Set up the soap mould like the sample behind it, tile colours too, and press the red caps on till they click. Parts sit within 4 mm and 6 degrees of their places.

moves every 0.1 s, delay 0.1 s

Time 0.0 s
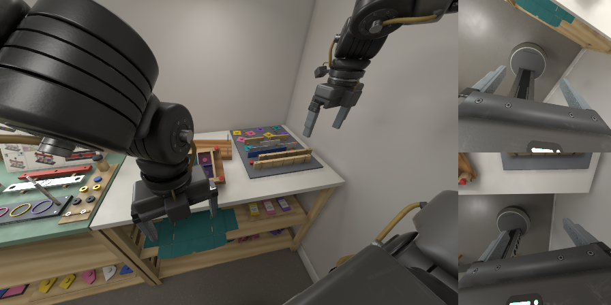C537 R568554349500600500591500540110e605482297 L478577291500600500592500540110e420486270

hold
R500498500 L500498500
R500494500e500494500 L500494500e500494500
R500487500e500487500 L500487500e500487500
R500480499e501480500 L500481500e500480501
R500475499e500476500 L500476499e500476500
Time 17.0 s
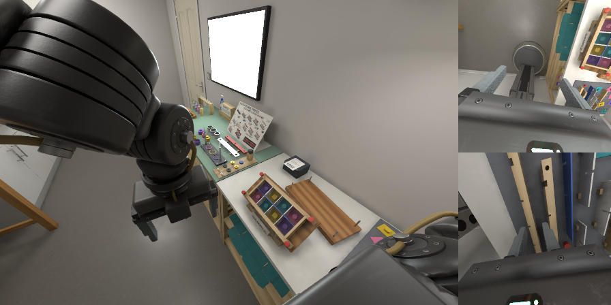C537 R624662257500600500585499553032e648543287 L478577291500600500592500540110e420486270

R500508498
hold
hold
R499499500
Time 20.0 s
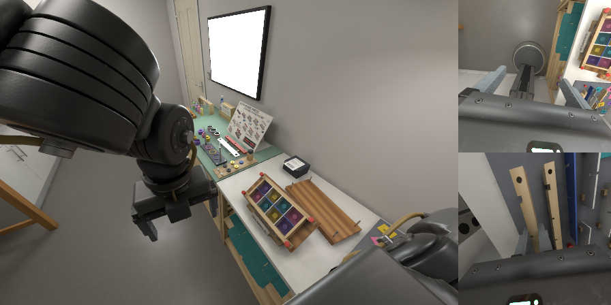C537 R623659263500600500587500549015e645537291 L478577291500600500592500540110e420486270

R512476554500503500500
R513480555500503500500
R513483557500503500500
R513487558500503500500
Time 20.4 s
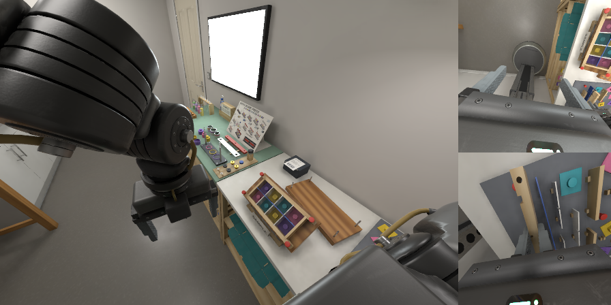C537 R628651284500600500589500546015e639519291 L478577291500600500592500540110e420486270

R513490559500503500500
R513494559500503500500
R513496559500503500500
R512498559500503500500
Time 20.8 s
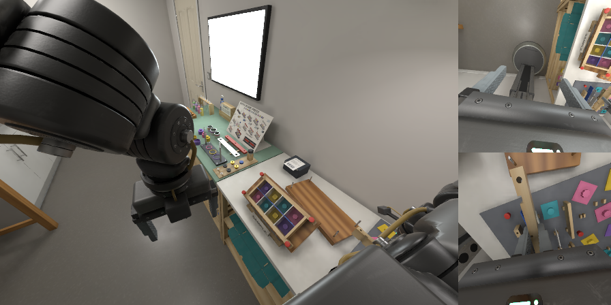C537 R633648306500600500591500542015e636516295 L478577291500600500592500540110e421486270

R512499559501503499500
R513501559501503499500
R513502558501503499500
R512503556500503500500
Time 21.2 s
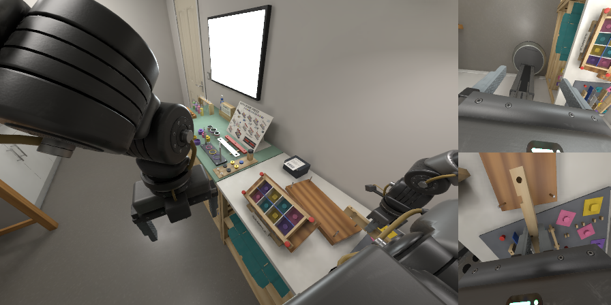C537 R638648332500600500593500538015e637522300 L478577291500600500592500540110e420486270

R511504553500503500500
R509504543
R507503530
R504501515
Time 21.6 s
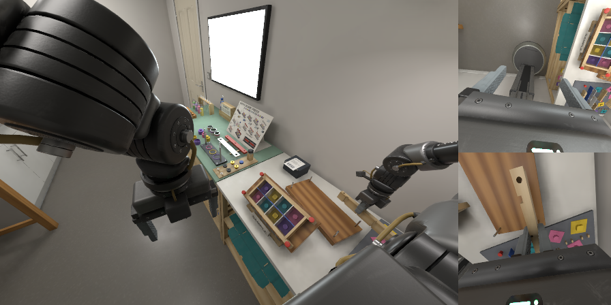C537 R642650346500600500594500535015e638532304 L478577291500600500592500540110e420486269

R501499505
R499499500500501500500
hold
hold
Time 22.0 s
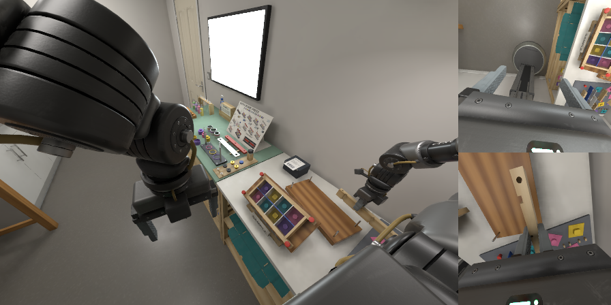C537 R642650348500600500594500535015e638534305 L478577291500600500592500540110e420486270

R497499507
R494498516
R490497528e496515513
R486497537
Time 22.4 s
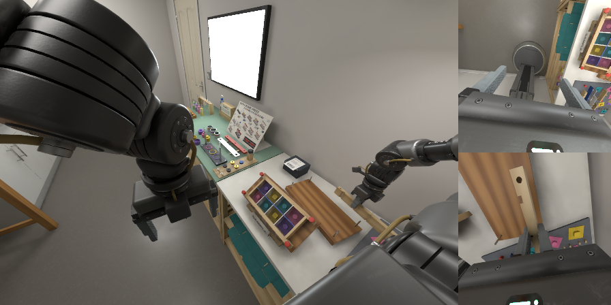C537 R639649355500600500594500535015e637537307 L478577291500600500592500540110e420486270

R485498540
R486500538
R486502536
R488506530
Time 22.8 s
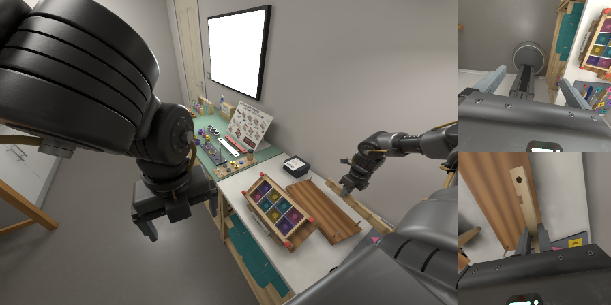C537 R634650369500600500594500534015e631541318 L478577291500600500592500540110e420486269

R490510520
R495511510
R498509503
hold
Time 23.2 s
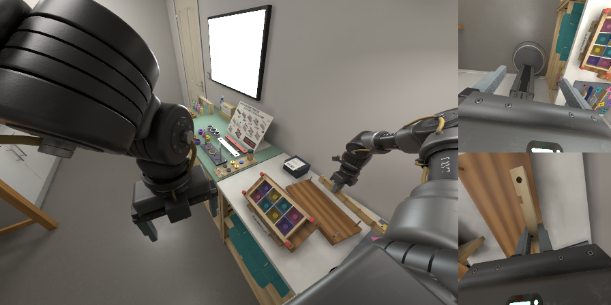C537 R632653373500600500594500535015e626543324 L478577291500600500592500540110e421486269

hold
R500499499
hold
hold
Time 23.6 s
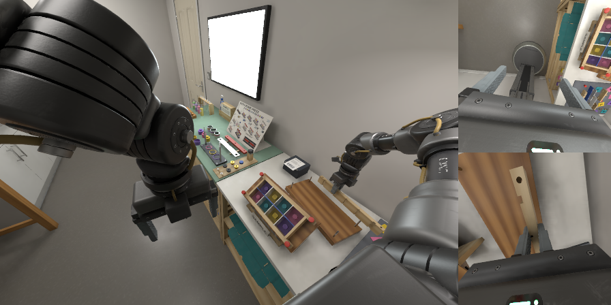C537 R632654373500600500594500535015e626544324 L478577291500600500592500540110e420486270

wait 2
R500501499
R500503499
R500504499
R500504499
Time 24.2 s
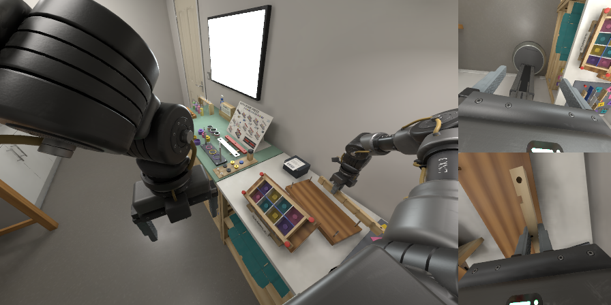C537 R633655373500600500594500535015e626544324 L478577291500600500592500540110e420486270

R499504500
R500504500
R500505500
R500506500
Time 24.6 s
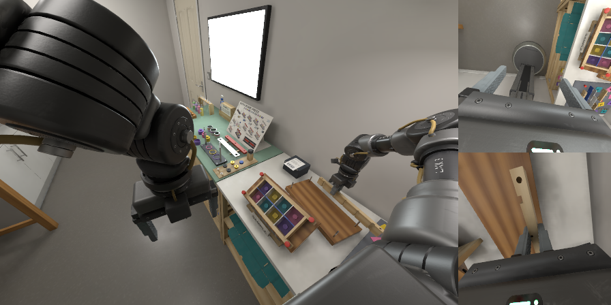C537 R633656373500600499594500535015e625545326 L478577291500600500592500540110e421486270

R500508500
R500508499
R501507499
R500507499
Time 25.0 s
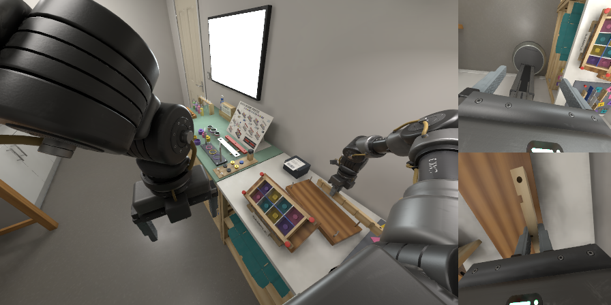C537 R633659373501600499594500535016e624546327 L478577291500600500592500540110e421486270

R501506500
R500507500
R500507500
R500507500e496500504
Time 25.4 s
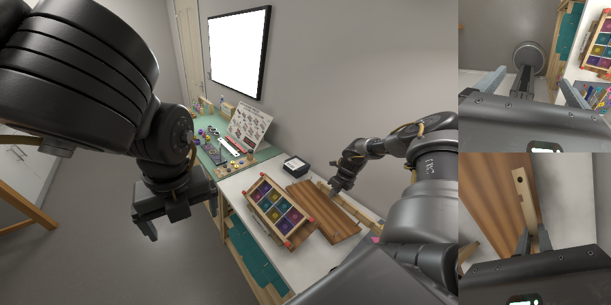C537 R633661373501600499594500535016e623548327 L478577291500600500592500540110e421486270

R500507500e490495509
R500506500e489493509
R500505499e492494506
hold
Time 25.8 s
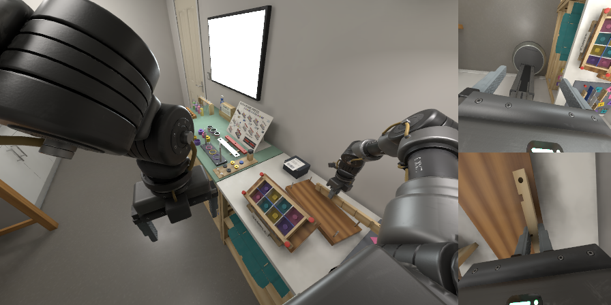C537 R632663373501600498594500535016e619546331 L478577291500600500592500540110e421486270

hold
hold
hold
R501501499
